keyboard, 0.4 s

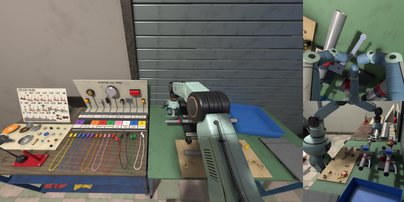R 167 606 560, 5 100 -6, 5 6 100, 17, tips 0 -20 132, 13 9 130, -12 9 130. Base. Camera 740, 0 64 77, 100 0 0

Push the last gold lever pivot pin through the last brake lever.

> d2 s2 z3 thumb 0 1 0 index 2 0 1 middle -2 0 1
